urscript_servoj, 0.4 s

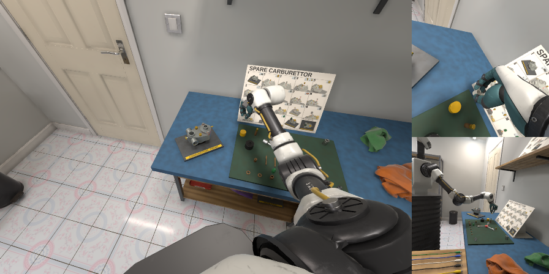R joints 27 36 75 36 -64 -6, 561 -497 112, 5 -1 -100, 100 -7 5, 8, tips 15 33 125, 24 56 125, 7 57 125, -10 41 60, -21 40 55. Torso joints 395. Base. Head -26 49. Camera 68 -40 694, 58 -28 -76, -43 -90 0
servoj([0.4725, 0.6245, 1.3067, 0.6268, -1.1146, -0.1000])
rq_move(232)
set_thumb([0.015, 0.033, 0.125])
set_index([0.024, 0.056, 0.125])
set_middle([0.007, 0.057, 0.125])
set_ring([-0.010, 0.041, 0.060])
set_little([-0.021, 0.040, 0.055])
set_torso([0.395])
set_base([0.000, 0.000, 0.0000])
set_head([-0.4484, 0.8511])

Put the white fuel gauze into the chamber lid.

servoj([0.5401, 0.5771, 1.4342, 0.8624, -1.3613, -0.4690])
rq_move(255)
set_thumb([0.017, 0.038, 0.124])
set_index([0.024, 0.053, 0.125])
set_middle([0.006, 0.055, 0.124])
set_ring([-0.010, 0.041, 0.061])
set_head([-0.4463, 0.8507])
